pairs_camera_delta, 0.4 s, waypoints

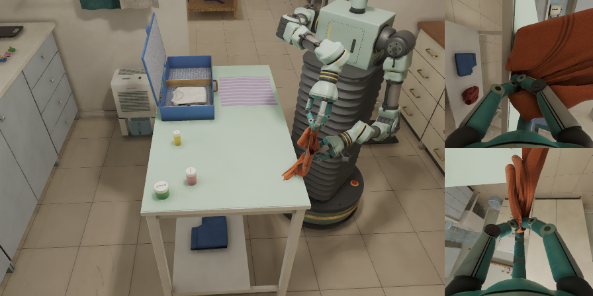R 315 -76 1211, -24 96 14, 81 28 -51, 1, tips 0 -5 147, 7 7 147, -8 6 149. L 347 41 1445, -90 44 -2, -11 -25 -96, 16, tips 0 -8 142, -16 -6 139, -12 20 144. Base. Camera 1855, -1 -75 -66

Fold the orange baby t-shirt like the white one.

R: position x=+1 y=-2 z=-1 rotation rx=-0.7 ry=-0.1 rz=+0.2 grip=+48 thumb thumb_x=+0 thumb_y=+32 thumb_z=-24 index index_x=-37 index_y=-23 index_z=-37 middle middle_x=+39 middle_y=-24 middle_z=-40 | L: position x=+7 y=-6 z=+5 rotation rx=+0.0 ry=+0.2 rz=+0.9 grip=+38 thumb thumb_x=+0 thumb_y=-20 thumb_z=-18 index index_x=-15 index_y=+25 index_z=-25 middle middle_x=+47 middle_y=+1 middle_z=-37 | base forward=+0 left=+0 turn_left=+0.0
